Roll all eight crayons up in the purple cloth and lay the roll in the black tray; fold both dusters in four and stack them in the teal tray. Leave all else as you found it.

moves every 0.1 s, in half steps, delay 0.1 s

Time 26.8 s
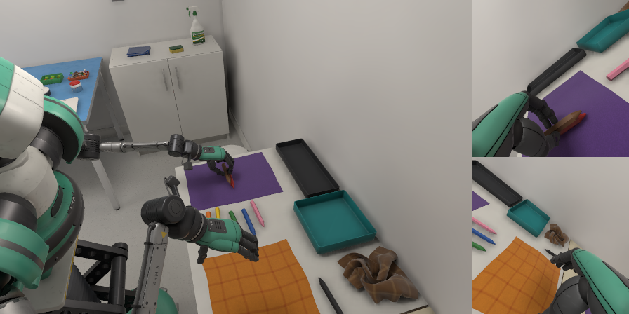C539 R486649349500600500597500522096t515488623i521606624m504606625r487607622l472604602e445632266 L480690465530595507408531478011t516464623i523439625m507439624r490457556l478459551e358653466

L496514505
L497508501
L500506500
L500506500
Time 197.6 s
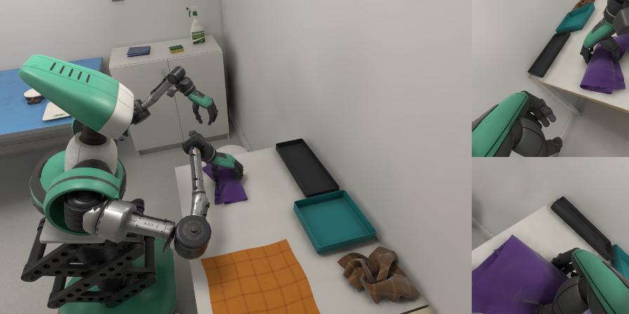C539 R480696466499600499594501534067t516511625i521594627m504593625r488593621l472592608e461666374 L458669526500600500404500529026t515474625i521433625m504433625r488432621l472430609e375673560

Rt501532493i500482500m500485499r500495500l500497501
Rt501530494i500483500r500496500l501496501
Rt501534492i500481499m500484498r500496500
Rt501535492i500480499m500483498r500495500l500498500
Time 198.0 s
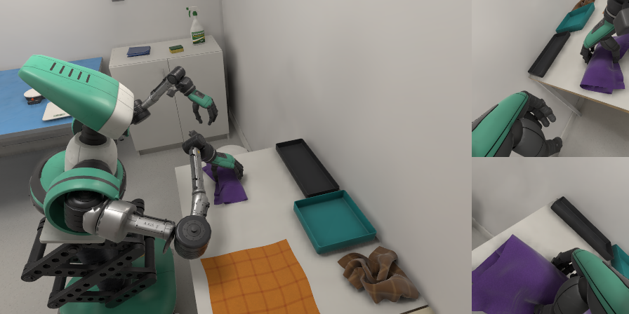C539 R480696466499600499594501534066t517511625i521593626m504592625r487592622l473588609e461666374 L458669526500600500404500529026t515474625i521433625m504433625r488432621l472430609e375673560

Rt501536491i500480499l500498500
Rt501523492i500483497m500485498r500496500l500493500
Rt501511497m500487499r500496500l500489500
Rt500500502i500492499m500490500r500497500l500488500
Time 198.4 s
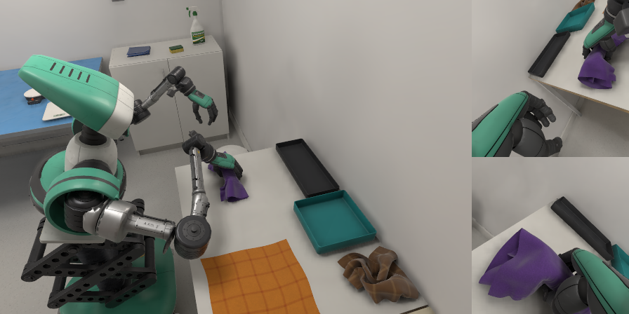C539 R480696466499600500594501534014t517544617i521573625m504573623r487586622l473582610e461667374 L458669526500600500404500529026t515474625i521433625m504433625r488432621l472430609e375673560

Rt499494504i500498500m500495501l500491500
Rt498489505i500502501m500498501l500493500
Rt498488504i500504501l500495500
Rl500496500
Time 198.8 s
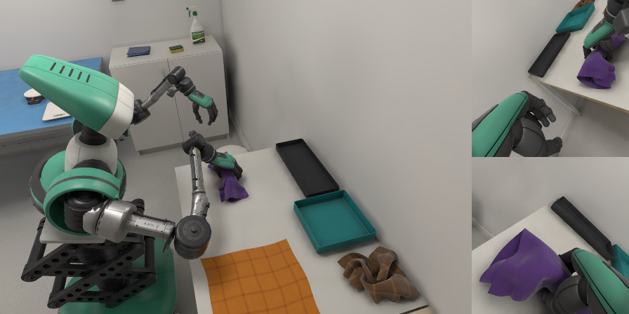C539 R480696466499600500594501534018t516537622i521572625m504569625r487584622l473572610e461667374 L458669526500600500404500529026t515474625i521433625m504433625r488432621l472430609e375673560

hold
Rm500498500
hold
Rt500501500
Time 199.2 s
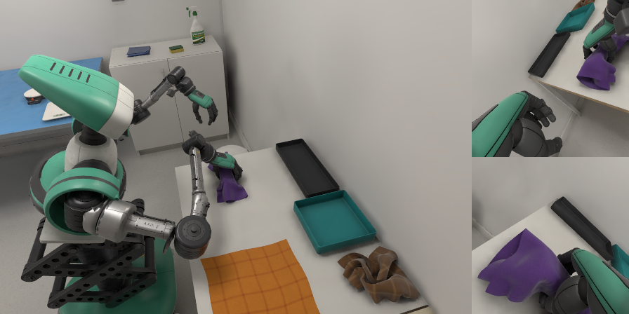C539 R480696466500600500594501534029t515528624i521574626m504568625r487584622l472568610e461667374 L458669526500600500404500529026t515474625i521433625m504433625r488432621l472430609e375673560

hold
R500496500
R500490500e504488501
R500486500
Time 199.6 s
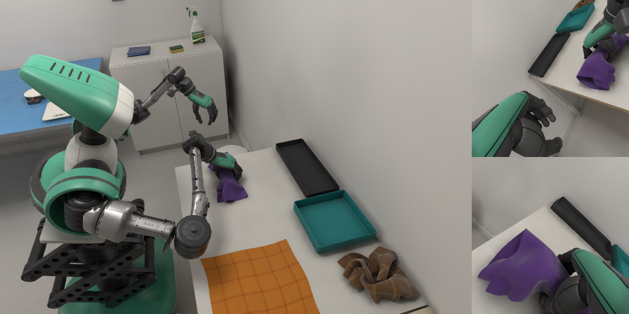C539 R480696466499600499594501534029t515528625i521575626m504568626r487584622l472568610e461666374 L458669526500600500404500529026t515474625i521433625m504433625r488432621l472430609e375673560

R500484500
R498484500
R500484500
R500482500
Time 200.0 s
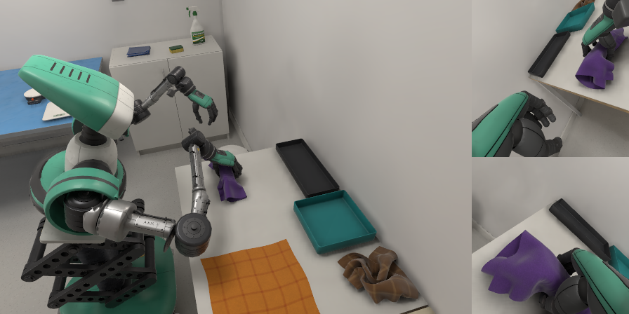C539 R480693466499600500594501534029t515528625i521575626m504568626r487584622l472568610e461664374 L458669526500600500404500529026t515474625i521433625m504433625r488432621l472430609e375673560

R502478500500502500500
R502476500500504500500
R502476500
R502476500500502500500
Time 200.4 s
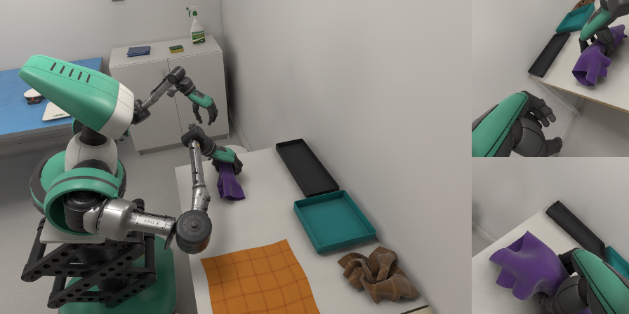C539 R481688466499600500595501532029t515528625i521575626m504568626r487584622l472568610e462663375 L458669526500600500404500529026t515474625i521433625m504433625r488432621l472430609e375673560

R502476500500504500500
R502474500
R502474500498502500500
R500482500498502500500
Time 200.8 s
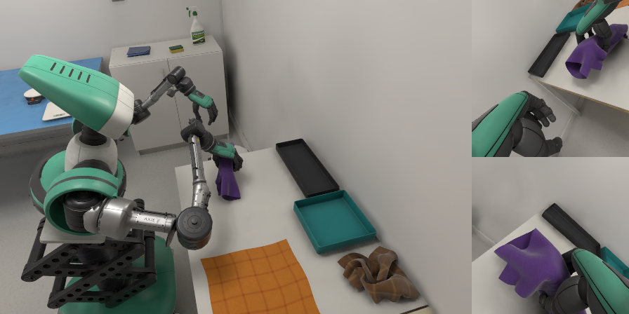C539 R481684466499600500595501531029t515528625i521575626m504568626r487584622l472568610e463661377 L458669526500600500404500529026t515474625i521433625m504433625r488432621l472430609e375673560

hold
hold
hold
hold
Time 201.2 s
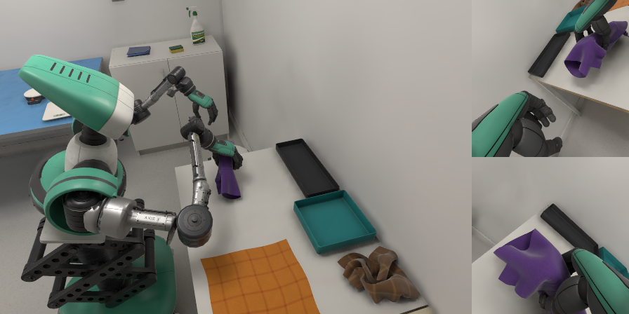C539 R481682466499600499595501530029t515528625i521575626m504568626r487584622l472568610e463660378 L458669526500600500404500529026t515474625i521433625m504433625r488432621l472430609e375673560

hold
hold
hold
R504496501495500497500
R510494502487500493500
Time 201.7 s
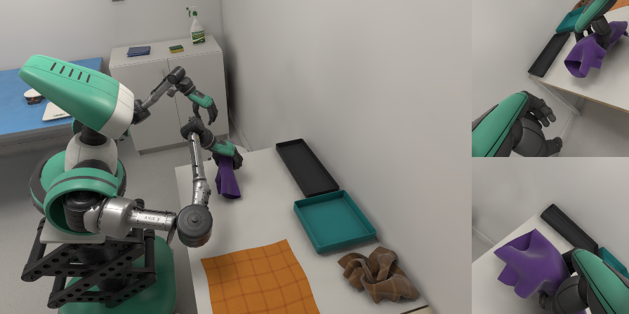C539 R481682466499600499595501530029t515528625i521575626m504568626r487584622l472568610e463660378 L458669526500600500404500529026t515474625i521433625m504433625r488432621l472430609e375673560

R510494502485500492500
R510496502485500492500
R510494502485502492500
R509494504483502492500
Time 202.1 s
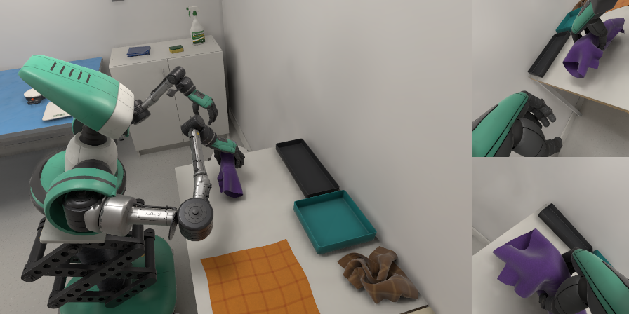C539 R484681466504599489595499530029t515528625i521575626m504568626r487584622l472568610e464657382 L458669526500600500404500529026t515474625i521433625m504433625r488432621l472430609e375673560

R510494502483500492500e504472519
R510496502485500492500e503466515
R510494502485500492500e502468517
R508494502485500492500e500472516
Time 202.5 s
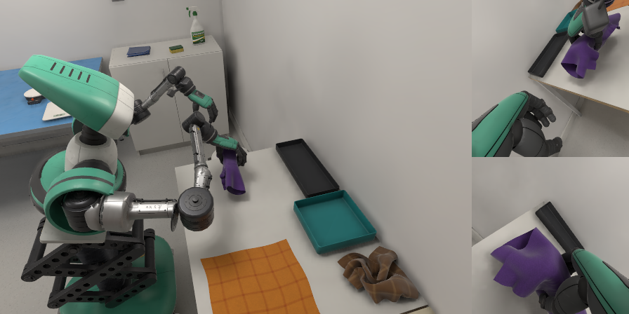C539 R486680467510597477596497529029t515528625i521575626m504568626r487584622l473568610e465651387 L458669526500600500404500529026t515474625i521433625m504433625r488432621l472430609e375673560

R506496501e500482510
R502496500499500498500
hold
hold
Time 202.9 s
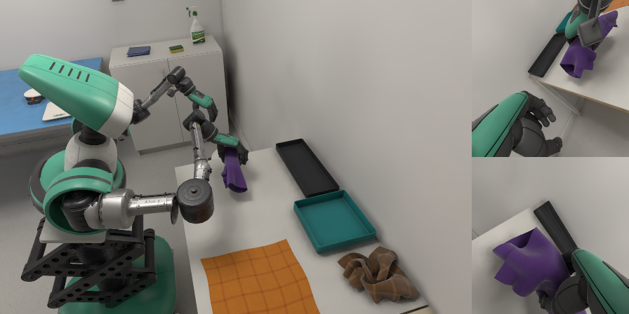C539 R488680467513595471595496529029t515528625i521575626m504568626r487584622l473568610e465647389 L458669526500600500404500529026t515474625i521433625m504433625r488432621l472430609e375673560

hold
hold
hold
hold
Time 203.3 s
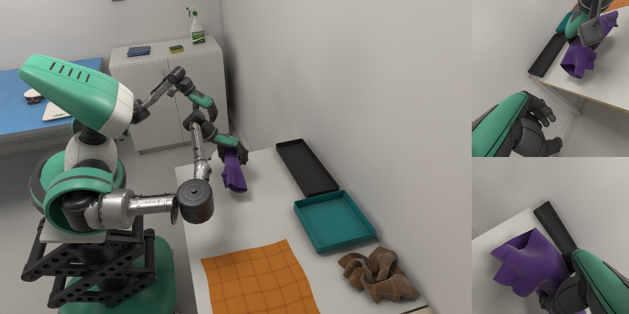C539 R488680467513595471595496529029t515528625i521575626m504568626r487584622l473568610e465647389 L458669526500600500404500529026t515474625i521433625m504433625r488432621l472430609e375673560

hold
hold
hold
hold
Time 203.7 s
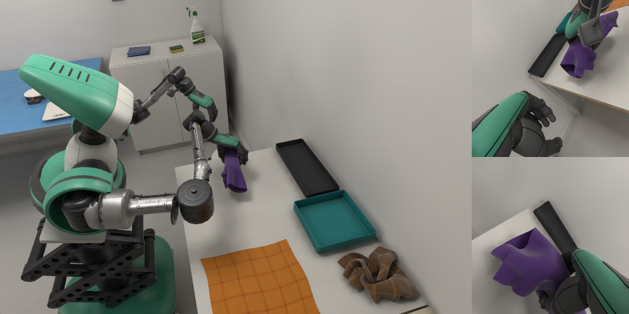C539 R488680467513595471595496529029t515528625i521575626m504568626r487584622l473568610e465647389 L458669526500600500404500529026t515474625i521433625m504433625r488432621l472430609e375673560

hold
B501500500
B502500500
B503500500
B505500500
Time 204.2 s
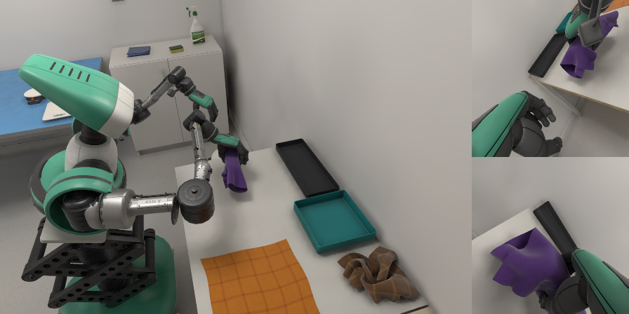C539 R488680467513595471595496529029t515528625i521575626m504568626r487584622l472568610e465647389 L459669526500600500404500529026t515474625i521433625m504433625r488432621l472430609e375673560

B507500500
B507500500
B508500500
B509500500
